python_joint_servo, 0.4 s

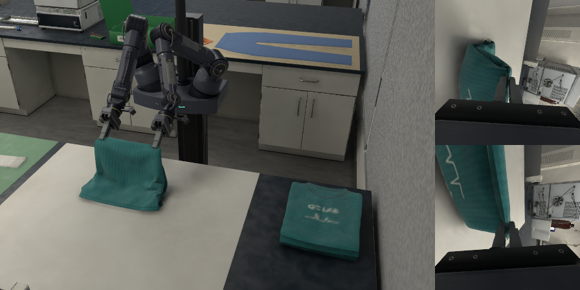R joints -38 58 -40 99 10 -23 -81, 671 -117 187, 87 0 -50, 50 0 87, 7. L joints -48 70 -60 98 -18 -25 143, 674 119 188, 87 -1 -50, 50 0 87, 6. Torso joints 572. Base. Camera 2052 734 1128, -82 -21 -53, -25 97 0
right.servo_j([-0.664, 1.020, -0.697, 1.721, 0.175, -0.409, -1.413])
right.gripper.move(0.007)
left.servo_j([-0.843, 1.219, -1.039, 1.711, -0.319, -0.429, 2.491])
left.gripper.move(0.006)
torso.move(0.572)
base.move(0.000, 0.000, 0.000)

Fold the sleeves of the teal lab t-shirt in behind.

right.servo_j([-0.665, 1.023, -0.697, 1.727, 0.176, -0.418, -1.411])
right.gripper.move(0.004)
left.servo_j([-0.846, 1.225, -1.042, 1.720, -0.309, -0.438, 2.488])
left.gripper.move(0.004)
